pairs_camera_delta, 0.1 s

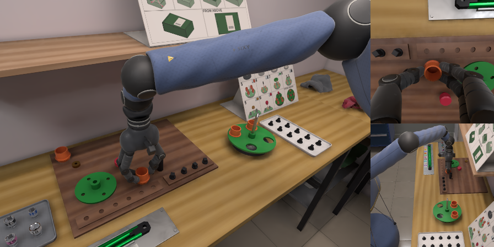R -134 150 714, -6 83 55, -87 23 -43, 31, tips 0 -28 176, 15 25 178, -15 26 178. Base. Camera 574, 6 -83 -55

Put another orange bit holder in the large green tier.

position x=+0 y=+0 z=+0 grip=-16 thumb thumb_x=+0 thumb_y=+11 thumb_z=-4 index index_x=+0 index_y=-9 index_z=-3 middle middle_x=+0 middle_y=-9 middle_z=-3 | base forward=+0 left=+0 turn_left=+0.0
